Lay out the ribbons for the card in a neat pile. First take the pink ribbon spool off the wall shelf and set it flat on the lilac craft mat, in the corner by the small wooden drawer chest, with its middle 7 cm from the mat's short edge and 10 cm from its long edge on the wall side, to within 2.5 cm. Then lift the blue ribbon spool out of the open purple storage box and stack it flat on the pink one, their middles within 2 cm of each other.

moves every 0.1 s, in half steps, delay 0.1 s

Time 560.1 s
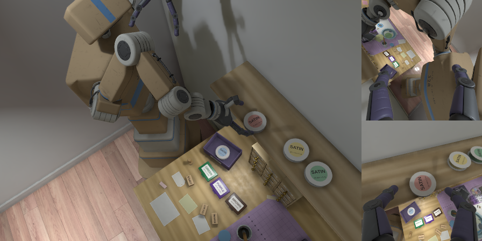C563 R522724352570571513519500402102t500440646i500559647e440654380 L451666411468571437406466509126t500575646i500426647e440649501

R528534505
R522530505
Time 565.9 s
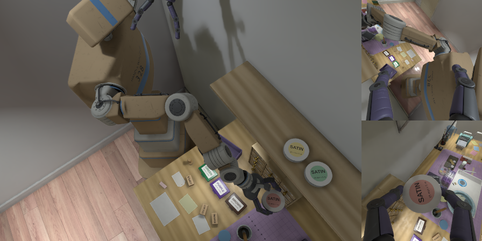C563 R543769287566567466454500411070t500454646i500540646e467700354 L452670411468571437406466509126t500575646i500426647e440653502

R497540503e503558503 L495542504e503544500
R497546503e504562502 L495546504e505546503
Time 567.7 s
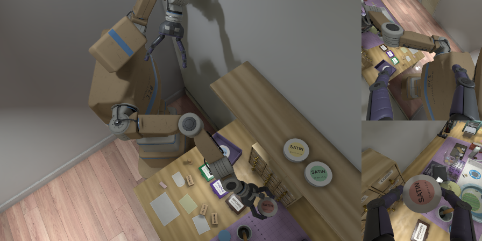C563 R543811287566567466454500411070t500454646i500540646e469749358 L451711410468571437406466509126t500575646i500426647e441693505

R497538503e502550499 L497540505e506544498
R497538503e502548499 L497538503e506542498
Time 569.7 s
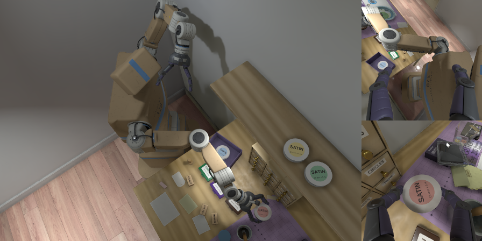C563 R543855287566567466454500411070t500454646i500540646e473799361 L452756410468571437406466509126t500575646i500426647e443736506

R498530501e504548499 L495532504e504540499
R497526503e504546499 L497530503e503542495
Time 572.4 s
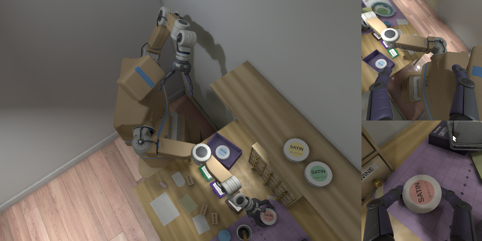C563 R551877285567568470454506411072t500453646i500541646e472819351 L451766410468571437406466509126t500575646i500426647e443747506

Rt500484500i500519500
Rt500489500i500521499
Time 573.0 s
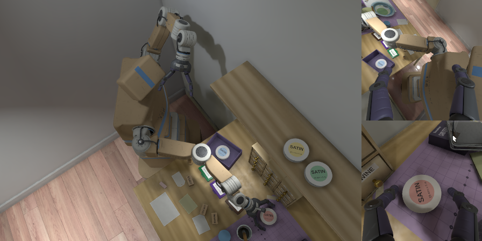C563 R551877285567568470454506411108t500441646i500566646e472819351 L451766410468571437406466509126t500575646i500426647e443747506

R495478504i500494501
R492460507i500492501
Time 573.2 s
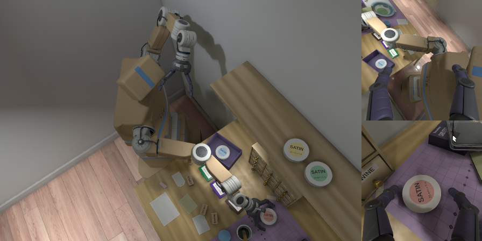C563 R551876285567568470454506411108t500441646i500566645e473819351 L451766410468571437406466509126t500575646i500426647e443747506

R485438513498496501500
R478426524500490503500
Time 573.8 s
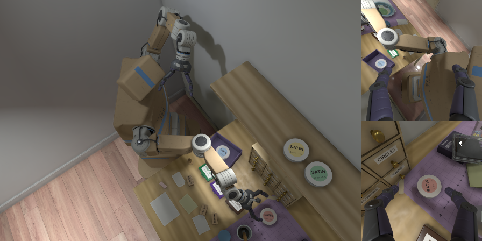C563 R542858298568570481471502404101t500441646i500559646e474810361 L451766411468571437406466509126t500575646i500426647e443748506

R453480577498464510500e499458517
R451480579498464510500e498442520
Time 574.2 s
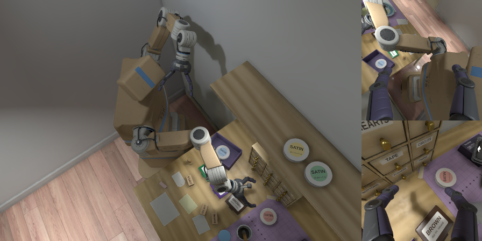C563 R533855312567574494493499400101t500441646i500559646e474803365 L451766410468571437406466509126t500575646i500426647e443748506

R451486581498462513500e479416515
R452488583498462513500e476428515
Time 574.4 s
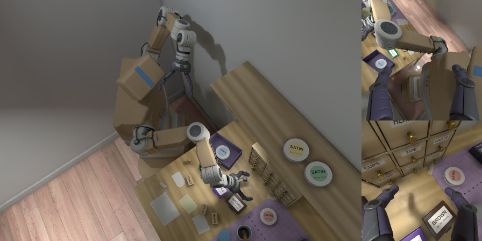C563 R528854320565576502506497400101t500441646i500559646e472793368 L451766410468571437406466509126t500575646i500426647e443747506

R453488580498464510500e475436516
R451492579498464510500e475442516
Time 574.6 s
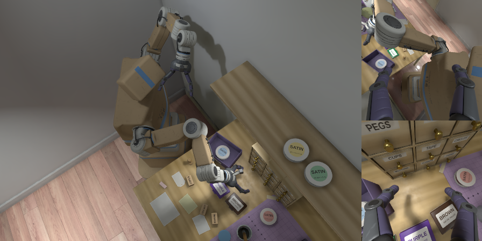C563 R523853329561578509519497402101t500441646i500559646e470785370 L451766410468571437406466509126t500575646i500426647e443748506

R454496579498464513500e472446516
R454498582498462513500e469446516
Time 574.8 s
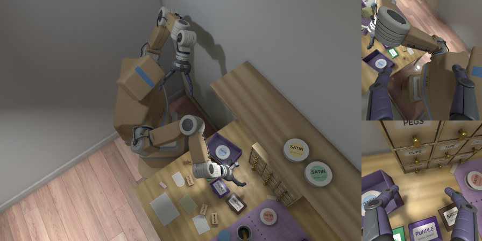C563 R518852337558580516531496405101t500441646i500559646e467779372 L451766410468571437406466509126t500575646i500426647e443748506

R452502583496462511500e469452516
R453502580496464511500e469456516
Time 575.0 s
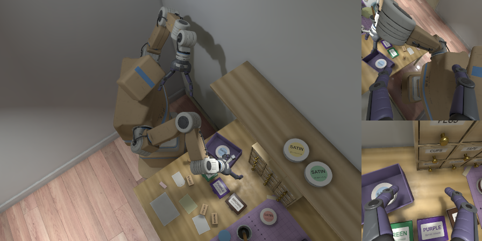C563 R513853346552583522544496410101t500441646i500559646e463773374 L451766411468571437406466509126t500575646i500426647e443748506

R456506580496466511500e468460515
R456506580498464510500e468464512
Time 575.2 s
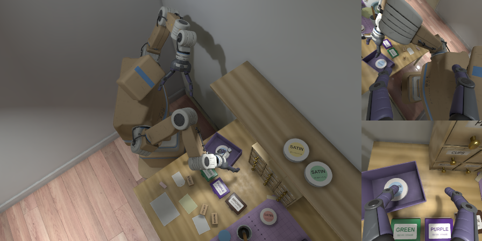C563 R508854354546585527555497417101t500441646i500559646e460768376 L451766411468571437406466509126t500575646i500426647e443747506

R457504573498466510500e471470509
R466504561498472510500e480482514
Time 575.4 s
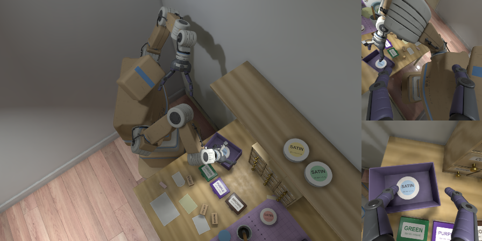C563 R504855363539586532566498425101t500441646i500559646e456764378 L451766411468571437406466509126t500575646i500426647e443748506

R474502546498480507500e488490513
R482502531498486504500e494496508 L498498501
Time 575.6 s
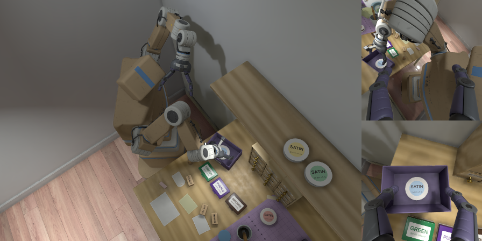C563 R500855369533588534573499432101t500441646i500559646e453761380 L451766411468571437406466509126t500575646i500426647e443748506

R490500516
hold
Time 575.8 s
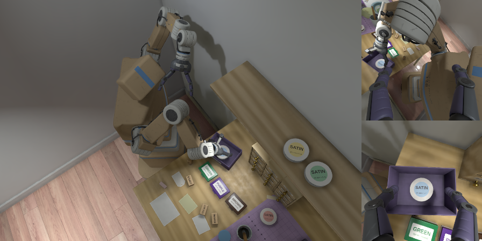C563 R499856372531589535576499435101t500441646i500559646e452761381 L451766411468571437406466509126t500575646i500426647e443748506

hold
hold
hold
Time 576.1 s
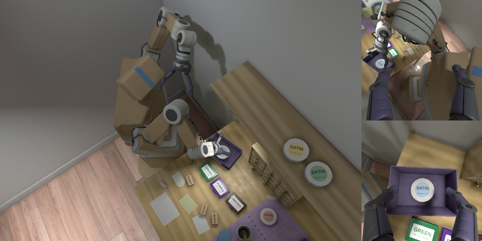C563 R499856372531589535576500435101t500441646i500559646e452760381 L451766411468571437406466509126t500575646i500426647e443748506

R499514498503500497500
R499534496506500495500
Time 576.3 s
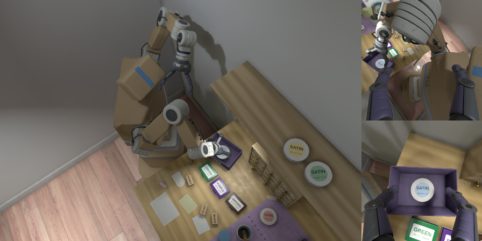C563 R499856372531588535576500435101t500441646i500559646e452760381 L451766411468571437406466509126t500575646i500426647e443748506

R499552496508502493500
R497562497508502493500
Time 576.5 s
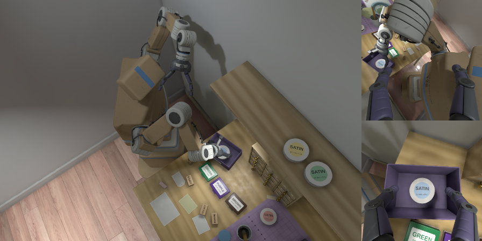C563 R499861371533587538576500435101t500441646i500559646e455763379 L451766411468571437406466509126t500575646i500426647e443748506

R499560498
R497548500502500499500
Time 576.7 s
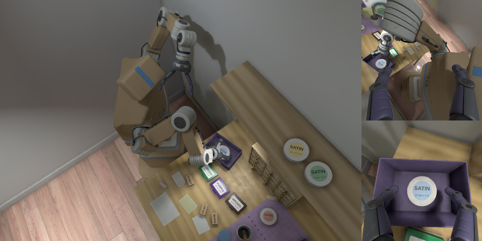C563 R499868371535585540575500434101t500441646i500559646e459767376 L451766411468571437406466509126t500575646i500426647e443748506

R497534500
R497524500e512518487
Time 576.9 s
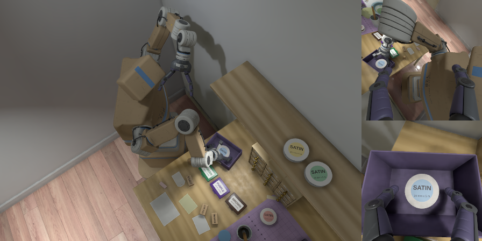C563 R499873371535585540575501434101t500441646i500559646e462771374 L451766411468571437406466509126t500575646i500426647e443748506

R498510501
hold
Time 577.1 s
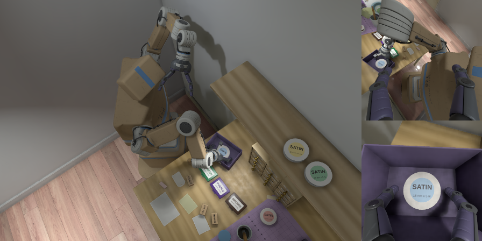C563 R499876371535585540575500434101t500441646i500559646e464773373 L451766411468571437406466509126t500575646i500426647e443748506

hold
hold
hold
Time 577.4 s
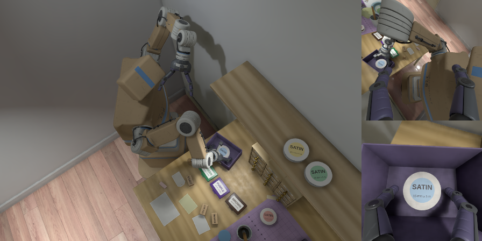C563 R499876371535585540575500434101t500441646i500559646e464773372 L451766411468571437406466509126t500575646i500426647e443748506

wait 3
Rt500502500i500494501
hold
Ri500494500
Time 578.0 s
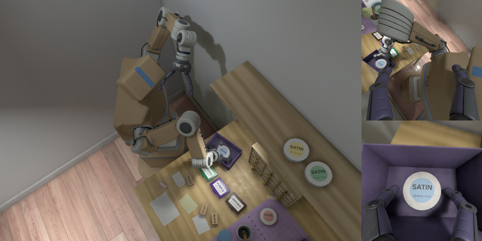C563 R499876371535585540575500434097t500442646i500556647e464773372 L451766411468571437406466509126t500575646i500426647e443748506

Rt500503500i500495500
Ri500496500
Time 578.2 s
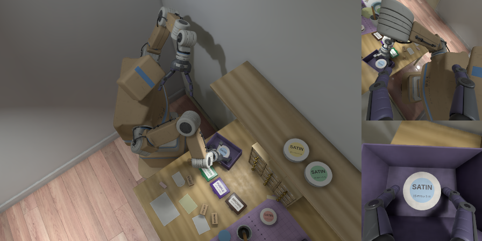C563 R499876371535585540575500434092t500443646i500553647e464773372 L451766411468571437406466509126t500575646i500426647e443748506

Rt500503500i500495500
Rt500503500i500495500
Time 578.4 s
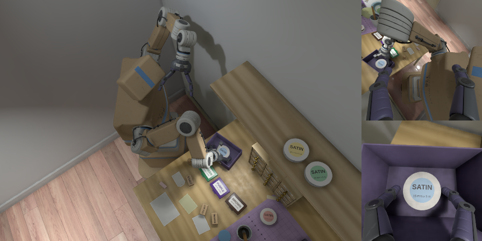C563 R499876371535585540575500434088t500445646i500550647e464773372 L451766411468571437406466509126t500575646i500426647e443748506

Rt500504500i500495500
Rt500504500i500495500
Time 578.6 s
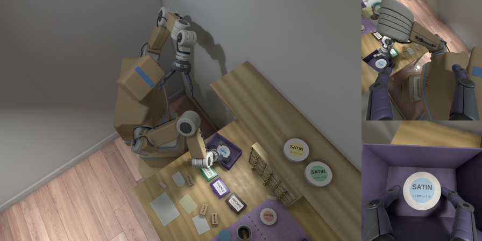C563 R499876371535585540575500434083t500447646i500547647e464773372 L451766411468571437406466509126t500575646i500426647e443748506

Rt500504500i500495500
Rt500503500i500495500
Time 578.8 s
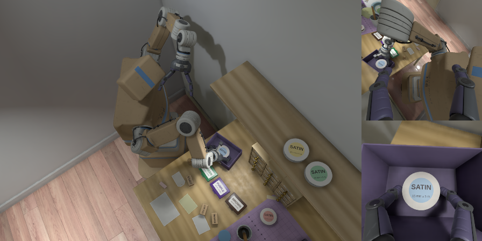C563 R499876371535585540575500434078t500450646i500545647e464773372 L451766411468571437406466509126t500575646i500426647e443748506

Rt500504500i500495500
Rt500501500i500497500
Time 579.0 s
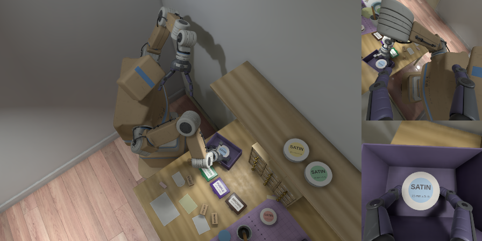C563 R499876371535585540575500434075t500451646i500543647e464773372 L451766411468571437406466509126t500575646i500426647e443748506

Rt500502500i500495500
R498488501t500503500i500494500
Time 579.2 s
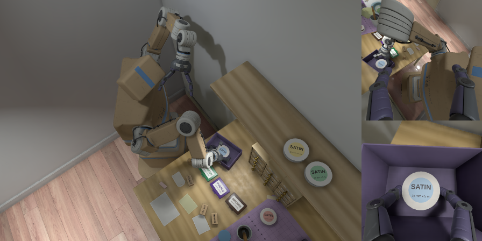C563 R499876371535585540575500434074t500451646i500542647e464773372 L451766411468571437406466509126t500575646i500426647e443748506

R497470500t500504500
R497446500t500505500
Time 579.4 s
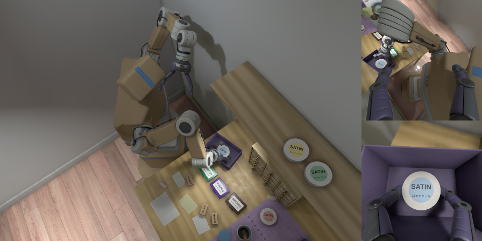C563 R499875371535585540575500434072t500452646i500540647e463773373 L451766410468571437406466509126t500575646i500426647e443748506

R498422501i500495500
R503410492500504500500t500504499i500495499
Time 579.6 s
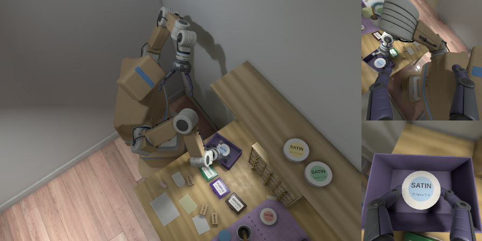C563 R499868371535585540575500434069t500454646i500539647e461769374 L451766410468571437406466509126t500575646i500426647e443748506

R513412475502512499500i500495499
R523434454500522500500t500504500i500494499
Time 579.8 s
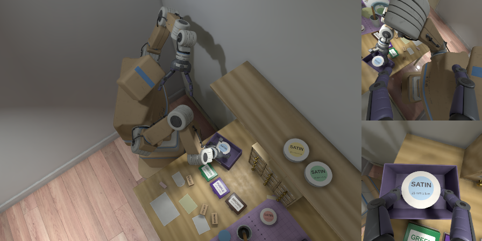C563 R500858369536585539573500432067t500455646i500538647e456763375 L451766411468571437406466509126t500575646i500426647e443748506

R535466436500530500500t500504500e494486471
R540488426502534499500e507500462
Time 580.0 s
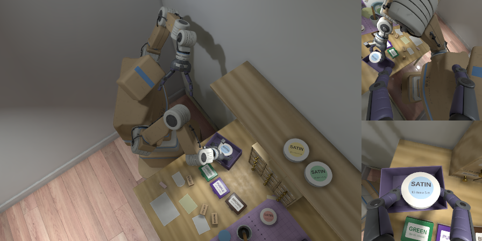C563 R503852364539585536567500426066t500455646i500538646e453760374 L451766411468571437406466509126t500575646i500426647e443748506

R541496422500538497500e513508466
R541496422499538498500e514510470
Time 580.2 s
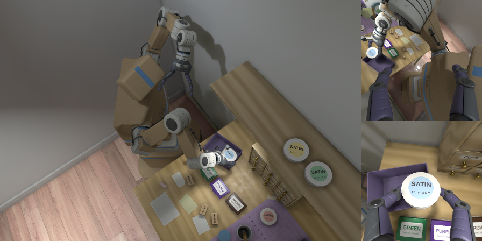C563 R508852355544584531556501417065t500456646i500538646e453759370 L451766411468571437406466509126t500575646i500426647e443748506

R540496426499536498500e515514474
R540500426499538498500e524528485
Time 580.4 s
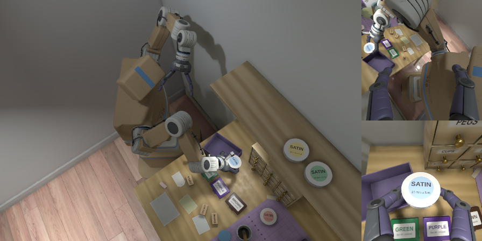C563 R513852347548584524545501411065t500456646i500538646e455760367 L451766410468571437406466509126t500575646i500426647e443747506

R541502425499538498500e525532486
R541502425499538498500
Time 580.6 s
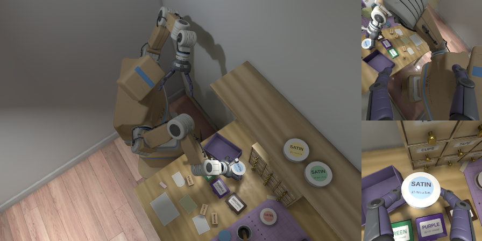C563 R517852338551584517532500405065t500456646i500538646e457762365 L451766410468571437406466509126t500575646i500426647e443748506

R540506424499538498500
R540508426499536496500
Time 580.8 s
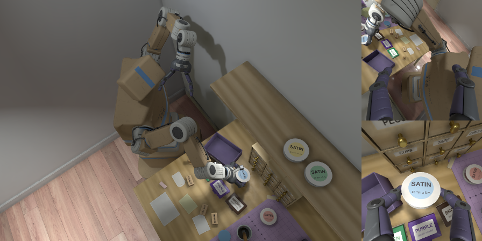C563 R522853330553584510518501402065t500456646i500538646e459765362 L451766410468571437406466509126t500575646i500426647e443748506

R541510428499538496500
R541514428499538498500e526542481
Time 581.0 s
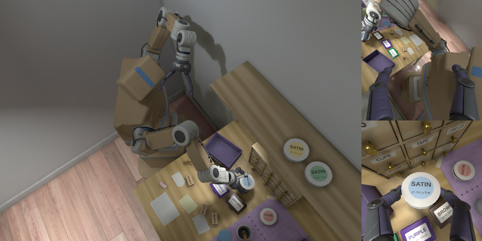C563 R527854321555584503504501400065t500456646i500538646e461768359 L451766410468571437406466509126t500575646i500426647e443748506

R539518429499536498500
R539520429499536498500
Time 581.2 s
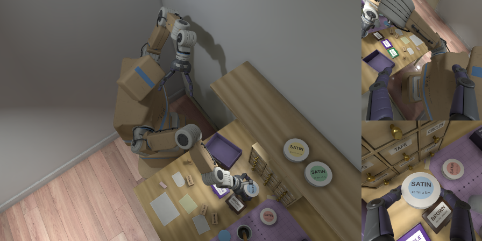C563 R531856313554584495491501400065t500456646i500538646e463772357 L451766410468571437406466509126t500575646i500426647e443748506

R539520429497538497500
R538520431497536497500e522560470
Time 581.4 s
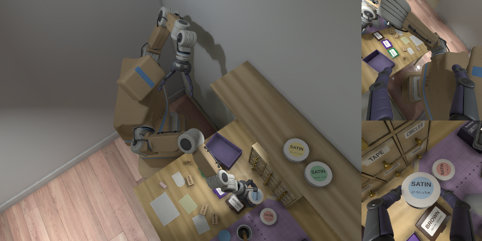C563 R536859305553584488477501403065t500456646i500538646e465776353 L451766410468571437406466509126t500575646i500426647e443748506

R535518439499532498500e517558467
R526514451499526498500
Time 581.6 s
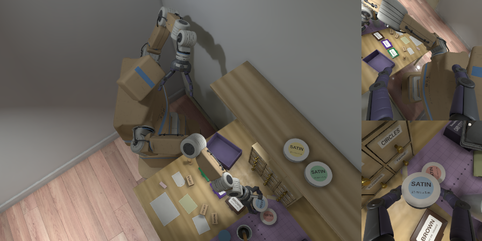C563 R540862297552583481465500406065t500456646i500538646e467782350 L451766410468571437406466509126t500575646i500426647e443748506

R518508466499520498500
R508502482499510498500
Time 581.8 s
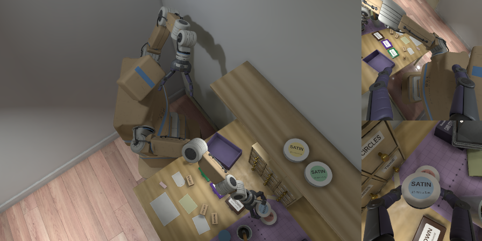C563 R543863292550583476457501410065t500456646i500538646e468787346 L451766410468571437406466509126t500575646i500426647e443747506

R503498495499504498500
hold
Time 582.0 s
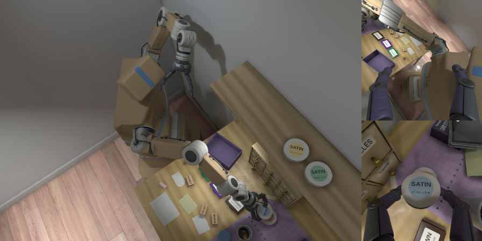C563 R544864290549583475454500411065t500456646i500538646e468789344 L451766410468571437406466509126t500575646i500426647e443747506

hold
hold
hold
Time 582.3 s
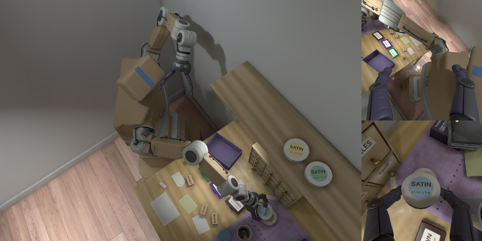C563 R544864290550583474454500411065t500456646i500538646e468789344 L451766410468571437406466509126t500575646i500426647e443747506

hold
R495496504
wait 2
